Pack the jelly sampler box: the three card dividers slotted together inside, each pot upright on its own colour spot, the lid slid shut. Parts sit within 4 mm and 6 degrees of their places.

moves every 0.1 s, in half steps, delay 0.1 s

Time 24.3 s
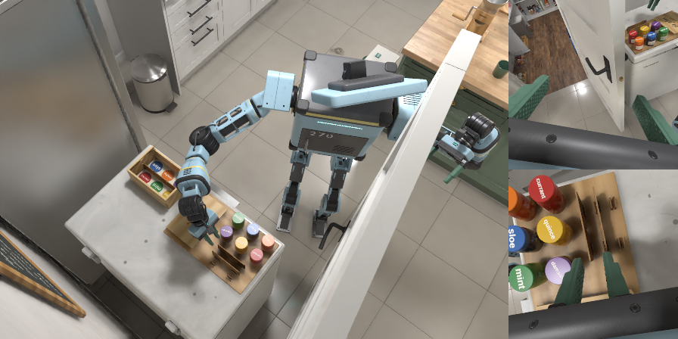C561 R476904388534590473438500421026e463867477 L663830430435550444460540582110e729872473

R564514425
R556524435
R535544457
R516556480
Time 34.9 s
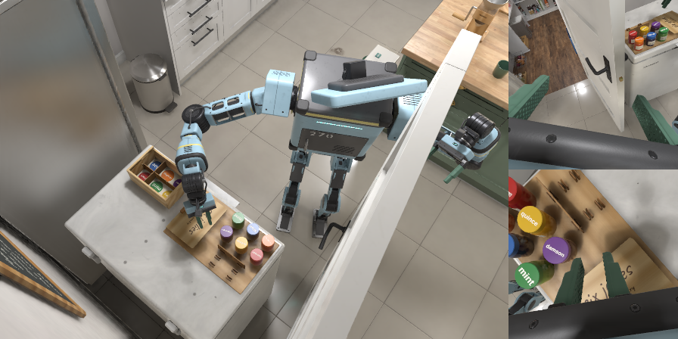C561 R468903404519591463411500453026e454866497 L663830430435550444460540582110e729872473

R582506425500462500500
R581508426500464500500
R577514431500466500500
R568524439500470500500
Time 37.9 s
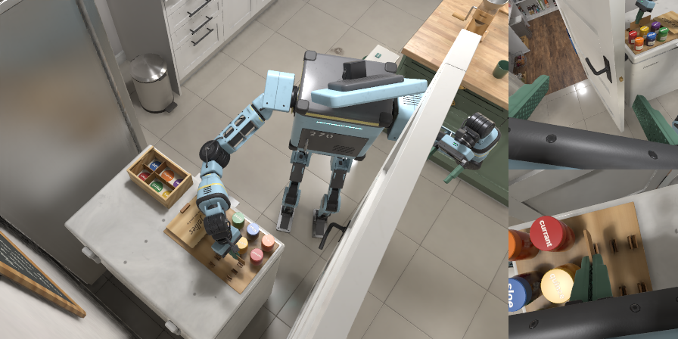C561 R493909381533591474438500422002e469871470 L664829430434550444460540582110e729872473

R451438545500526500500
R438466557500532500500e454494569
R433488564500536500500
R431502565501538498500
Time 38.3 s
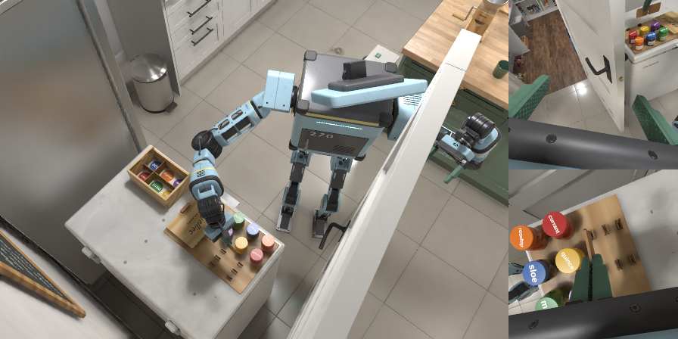C561 R482898391526591467423499436002e460868484 L663830430434550444460539583110e729873473

R430502564501538498500
R428504565500538500500
R428502565500538500500
R430502567500536500500
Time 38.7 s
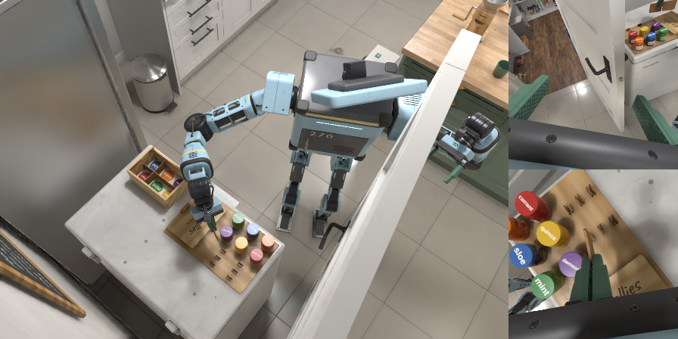C561 R467898405516591461408499461002e452862504 L663830430434550444460540582110e729873473

R430502567500536500500
R430502567500538500500
R430502567500538500500
R430502567500536500500
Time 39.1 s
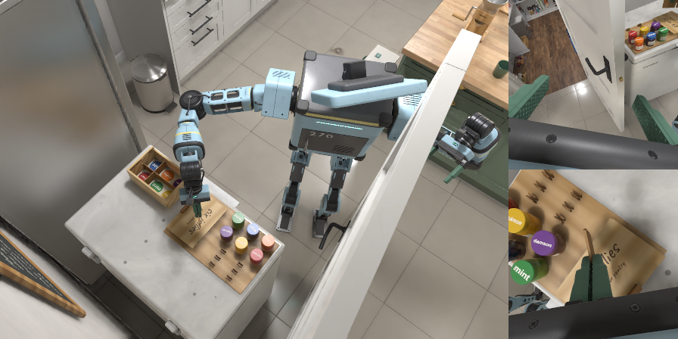C561 R452899420504591458401499489002e448845522 L663830430434550444460540582110e729873473

R429502568500536500500
R429502568501538498500e513406541
R430502567501538498500e515430535
R430502567502538501500
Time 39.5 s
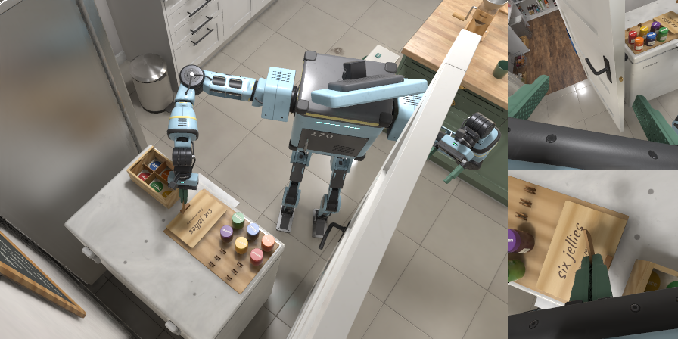C561 R437899435493591459401500517002e450825531 L664830430434550444460539582110e729872473

R430502570502538501500
R430502570502536501500
R430502570500538500500
R430502570500538500500
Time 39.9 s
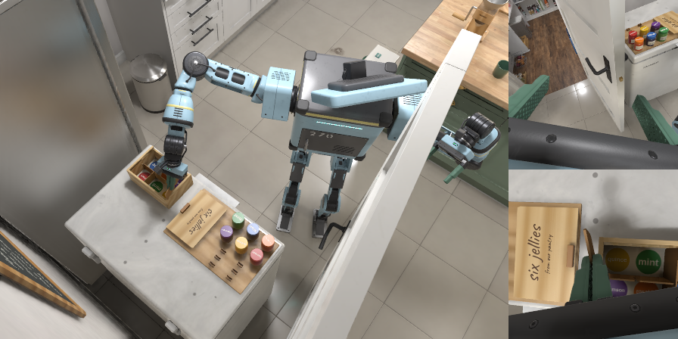C561 R422899450481591463410499544002e454814536 L663830430434550444460539582110e729872473

R436502566500534500500
R461502541502522501500
R486500514
hold
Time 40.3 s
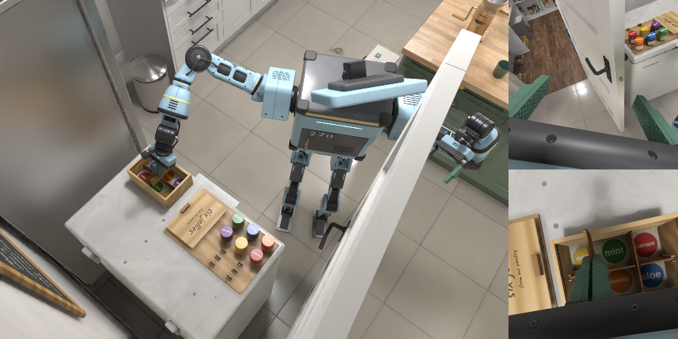C561 R411900462473591468422499562002e456811538 L663829430434550444460540582110e729872473

R501500498
R501504498
R501514498
R501526498
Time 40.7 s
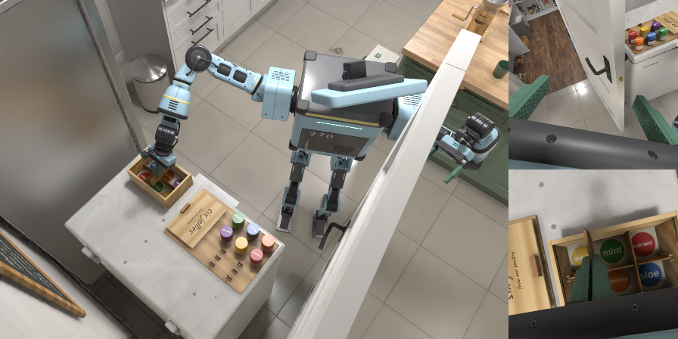C561 R411901462473591468422499562002e455811537 L663830430434550444460540582110e729872473

R501530498
R500530500
R500534500
R500536500
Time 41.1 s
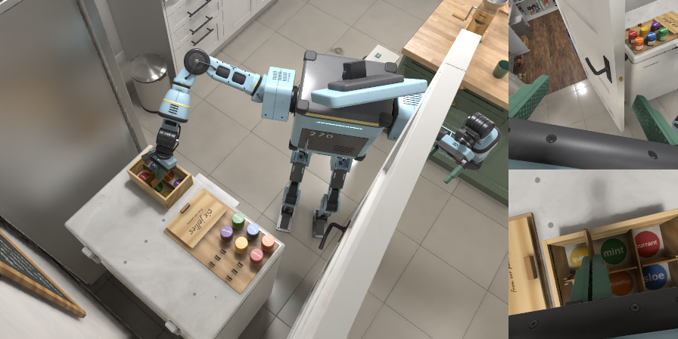C561 R411907461473591468422499562002e454815536 L663830430434550444460540582110e729872473

R500532500
R500530500
R500528500
R500530500
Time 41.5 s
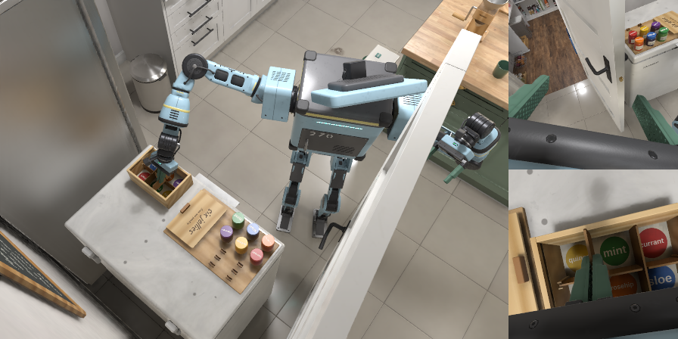C561 R411914461473591468422499562002e452818534 L663830430434550444460540582110e729872473

R500534500
R500536500
R500534500
R500530500
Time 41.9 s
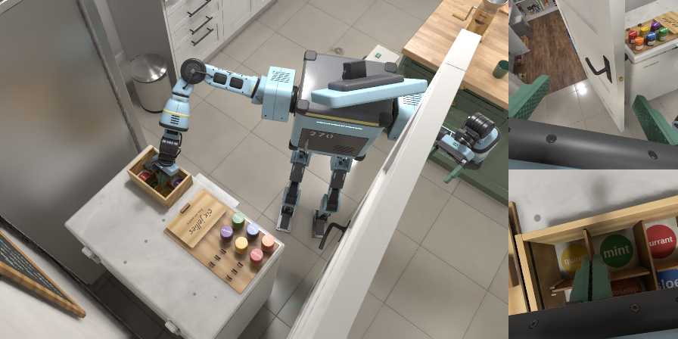C561 R411921461473591468421499562002e451823532 L663830430434550444460540582110e729872473

R500526500
R500520500
R500512500
hold
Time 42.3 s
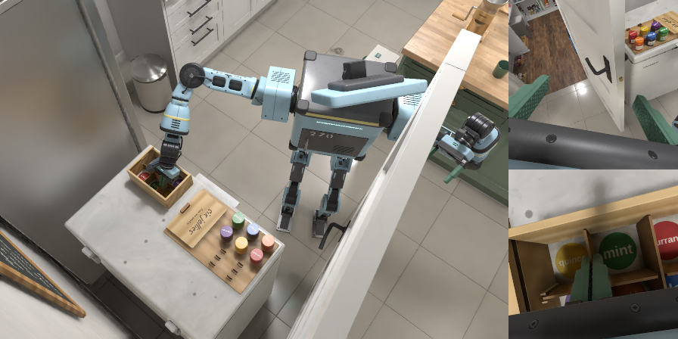C561 R411926461473591468421499562002e450826531 L663830430434550444460540582110e729872473

hold
R500500500498498499540
R500500500498498499540
R500500500500500500540
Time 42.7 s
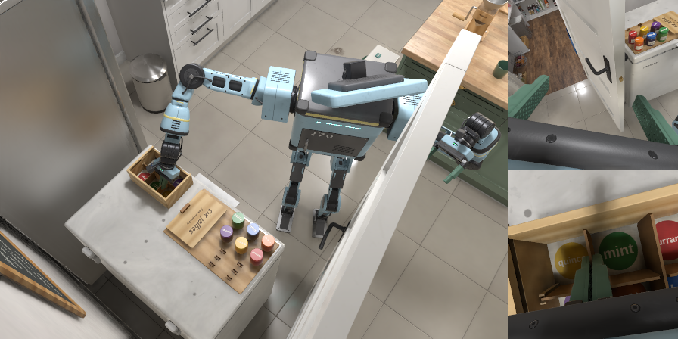C561 R411927461474591467421500561013e450826531 L664830430434550444460540582110e729872473

R500500500500500500536
hold
hold
R500492500
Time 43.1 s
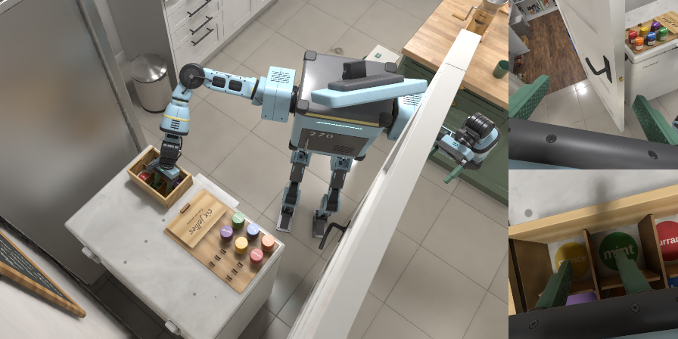C561 R411927461474591467421500561056e450826531 L663830430434550444460539582110e729872473

R500458500
R500420500e515452523
R501400498e518446528
R509402495501502498500
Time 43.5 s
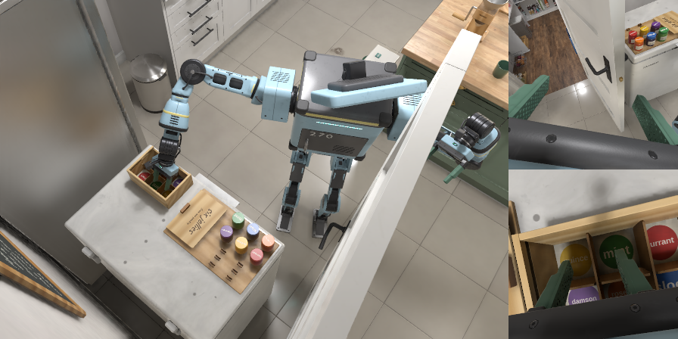C561 R411915461474591467421499561056e453817535 L663830430435550444460539582110e729872473

R530416476501506498500
R557442459501510498500
R573468446500514500500
R582492438500516500500
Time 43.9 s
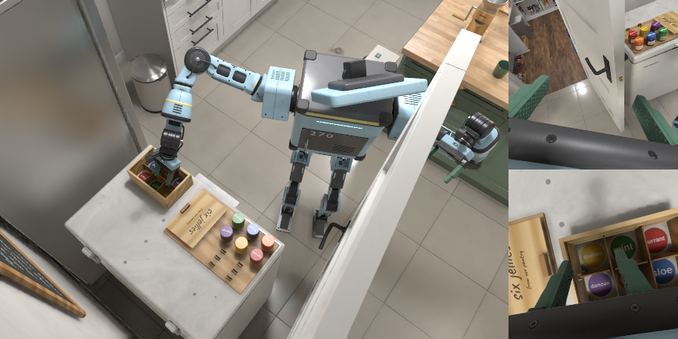C561 R420899455472591469425499566056e454811535 L663830430435550444460539583110e729872473

R587506434501518498500
R583506436501518498500
R574504444500516497500
R565504452498512499500
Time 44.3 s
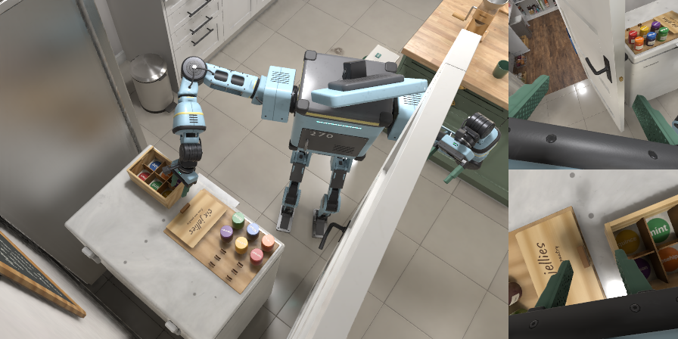C561 R438900441469591474433499575056e449827527 L663830430435550444460539582110e729872473

R559506456500512500500e492652460
R564506454501514498500
R573506446501514498500
R579504441501514498500
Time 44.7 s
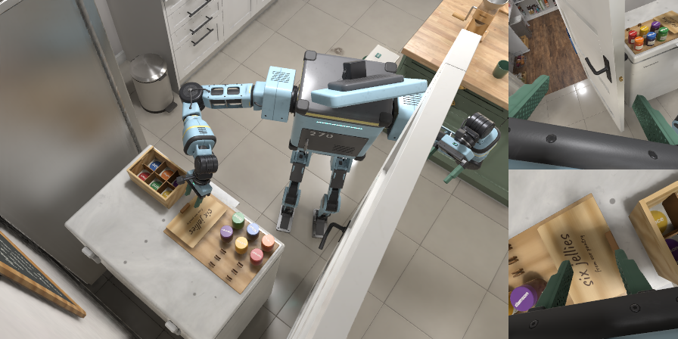C561 R452900431468592476441500581056e450860514 L663829430435550444460540582110e729872473

R586506436501514498500
R590504434500516500500e541546389
R591504433502516501500e537512391
R588502433502516501500e538494394
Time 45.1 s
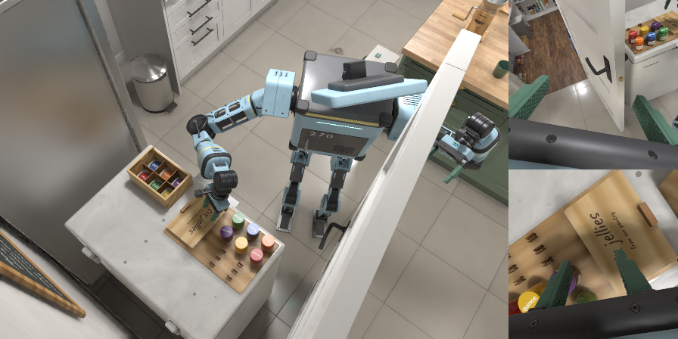C561 R470901416466592481451500587056e459872490 L663829430435550444460540582110e729872473

R589506436501516498500e541486399
R589504436498516499500e546478406
R590504437498514499500e552472408
R590504437500514497500e556466412
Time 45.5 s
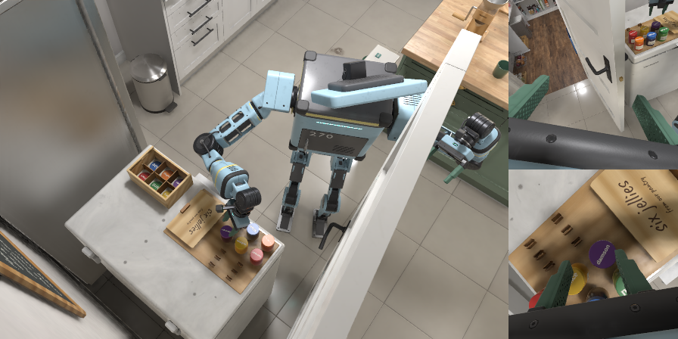C561 R489903402464592486463500593056e469867469 L663829430435550444460540582110e729872473

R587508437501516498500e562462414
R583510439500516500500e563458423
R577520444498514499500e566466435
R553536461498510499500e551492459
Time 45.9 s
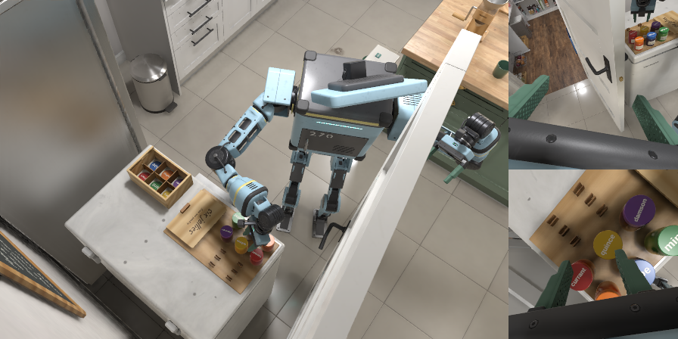C561 R508905388463592491474499597056e483859451 L663830430435551444460539582110e729872473

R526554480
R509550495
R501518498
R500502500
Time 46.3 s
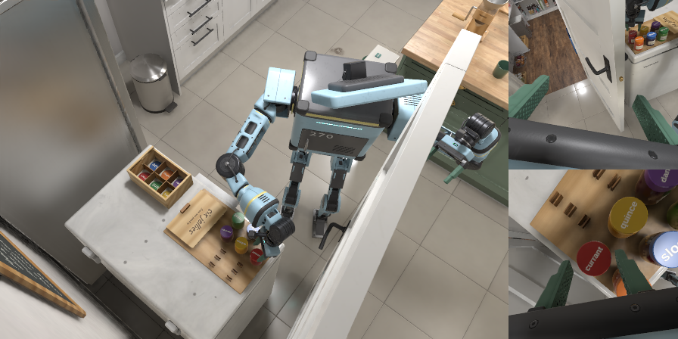C561 R513914384463592491477500597056e487862449 L663830430435550444460540582110e729872473

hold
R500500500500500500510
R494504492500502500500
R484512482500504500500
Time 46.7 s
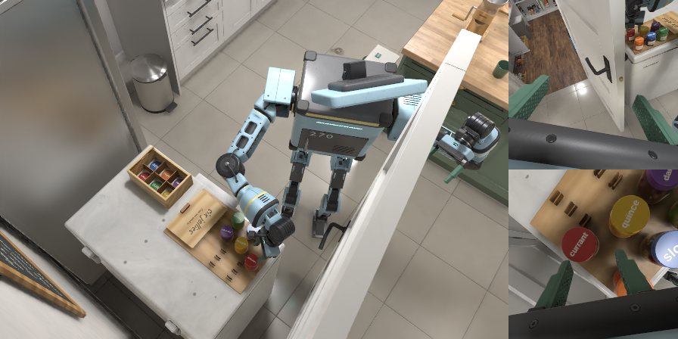C561 R513914384463592491477500597064e488862449 L664830430434550444460540582110e729872473

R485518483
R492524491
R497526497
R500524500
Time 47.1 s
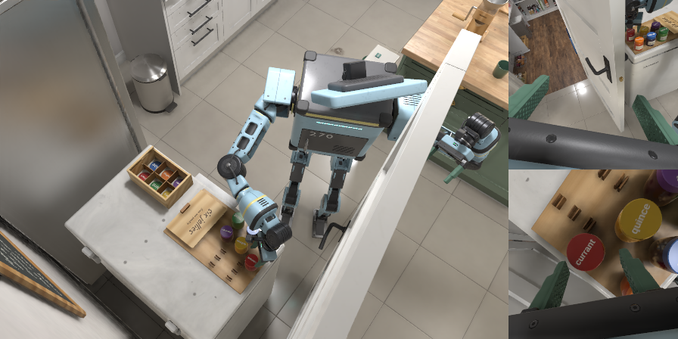C561 R510919381463592492479500598066e489864449 L663830430434550444460539582110e729872473

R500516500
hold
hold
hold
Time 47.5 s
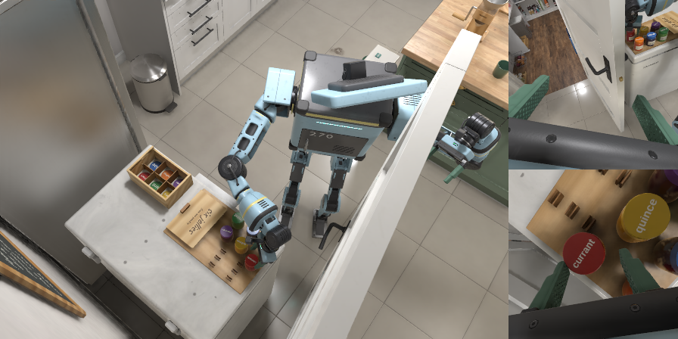C561 R510922381463592492479500598066e489865449 L663830430434550444460540582110e729872473

R500480500
R500462500
R500452500
R500458503
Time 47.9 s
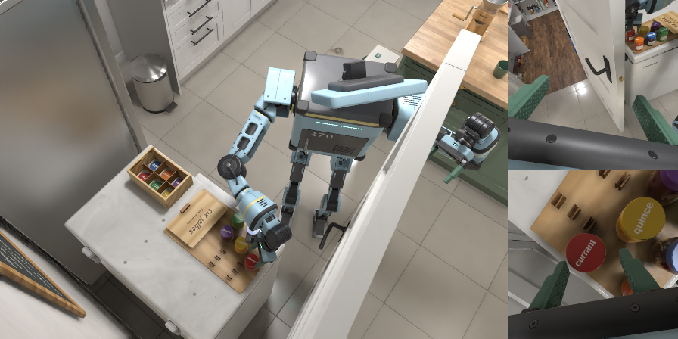C561 R510916381463592492479500598066e488862449 L663829430434550444460540582110e729872473

R500474500
hold
R500500500
hold
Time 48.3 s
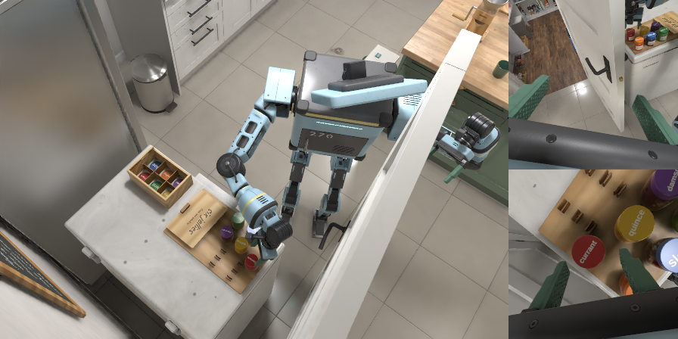C561 R510912381463592492479500598066e488861448 L663830430434550444460539582110e729872473

R498502499
R492514491500504500500
R484528485500506500500
R487532487
R495530493
